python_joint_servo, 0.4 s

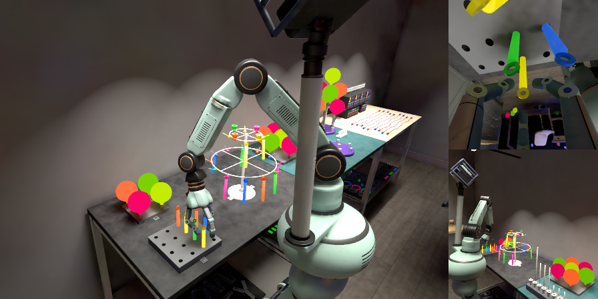R joints -43 36 115 23 41 157, 219 328 890, -39 8 -92, -65 -73 20, 55, tips 0 -24 147, 22 13 146, -49 28 147. Torso joints 305. Base. Camera -385 866 1579, 63 -65 -42, -70 -71 4
arm.servo_j([-0.747, 0.620, 2.008, 0.408, 0.719, 2.738])
arm.gripper.move(0.055)
arm.move_thumb(0.000, -0.024, 0.147)
arm.move_index(0.022, 0.013, 0.146)
arm.move_middle(-0.049, 0.028, 0.147)
torso.move(0.305)
base.move(0.000, 0.000, 0.000)

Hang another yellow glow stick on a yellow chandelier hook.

arm.servo_j([-0.745, 0.633, 2.009, 0.418, 0.704, 2.725])
arm.gripper.move(0.051)
arm.move_thumb(0.000, -0.021, 0.148)
arm.move_index(0.020, 0.011, 0.147)
